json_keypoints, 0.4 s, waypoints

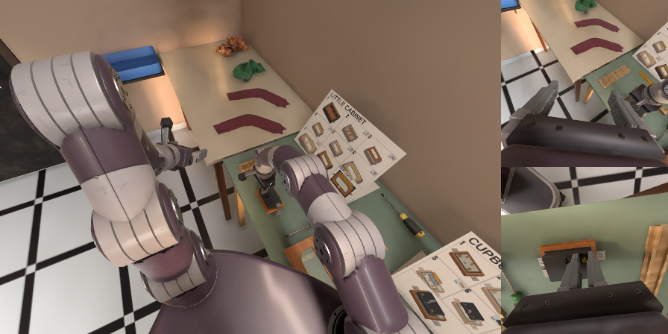R 480 127 54, 0 -1 -100, 68 73 0, 16. L 396 366 311, 75 7 -66, 5 -100 -5, 94. Base. Camera 12 26 861, 56 19 -81, 32 -95 0
{"right": {"points": [479.9, 127.7, 173.6, 468.2, 113.9, 53.6, 492.6, 140.1, 53.6]}, "left": {"points": [306.5, 357.9, 389.7, 399.2, 309.5, 307.8, 393.7, 423.2, 313.8]}, "base": [0.0, 0.0, 0.000]}

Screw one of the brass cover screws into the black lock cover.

{"right": {"points": [479.9, 126.9, 173.4, 482.9, 108.3, 53.6, 477.6, 143.6, 53.3]}, "left": {"points": [306.3, 357.8, 389.7, 399.1, 309.4, 307.8, 393.6, 423.2, 313.9]}}
